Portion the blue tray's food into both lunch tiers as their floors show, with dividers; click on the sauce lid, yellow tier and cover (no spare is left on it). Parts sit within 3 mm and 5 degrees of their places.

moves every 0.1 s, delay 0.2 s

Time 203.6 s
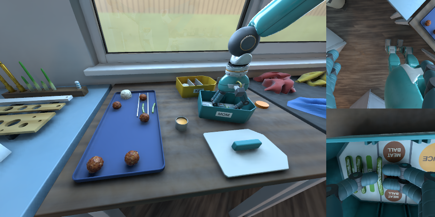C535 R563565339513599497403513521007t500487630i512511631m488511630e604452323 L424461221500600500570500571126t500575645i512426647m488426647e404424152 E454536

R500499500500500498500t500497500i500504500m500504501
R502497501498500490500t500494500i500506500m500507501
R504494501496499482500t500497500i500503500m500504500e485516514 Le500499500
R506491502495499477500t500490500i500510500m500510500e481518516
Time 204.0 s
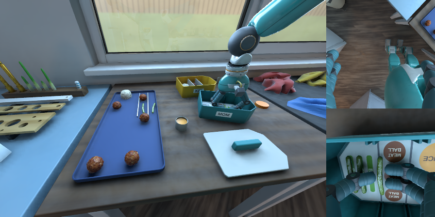C535 R563565339514599497403514521013t500484630i512514631m488514630e604452323 L424461221500600500570500571126t500575645i512426647m488426647e404424152 E454536

R507488502496500476500t500498500i500503500m500503500
R504483501495500476500t500490500i500510500m500510500
R500478503496499478500t500488504i500515507m500515507
R499485502497499486500t500483512i500522516m500522516
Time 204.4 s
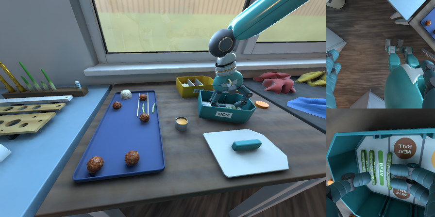C535 R566561339543590490412544519029t500476630i512522631m488522631e596460329 L424462221500600500570500571126t500575645i512426647m488426647e404424152 E454536

R502496500499500494500t500482515
R504500499
R506501499
R507500498
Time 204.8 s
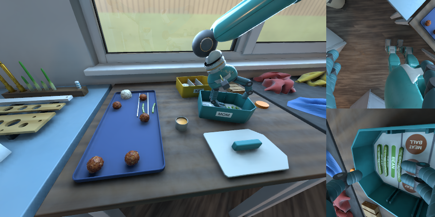C535 R567555340561578487423562516065t500460640i512542644m488543644e590465333 L424461221500600500570500571126t500575645i512426647m488426647e404424152 E454536

R508500498
R508500499
R506500499
R503500499
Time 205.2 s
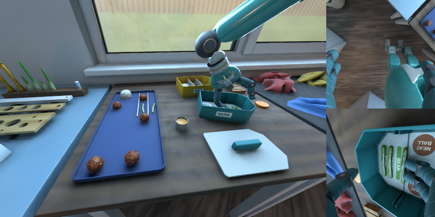C535 R570555339561578487424562516074t500454646i512545647m488545647e592464332 L424461221500600500570500571126t500575645i512426647m488426647e404424152 E454536

hold
hold
R502500500
R504500499
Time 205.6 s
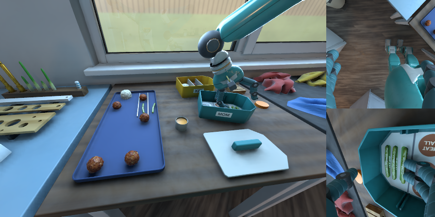C535 R571555339561578487424562516074t500454646i512545647m488545647e593463331 L424461221500600500570500571126t500575645i512426647m488426647e404424152 E454536

hold
hold
R498498500
R496494501
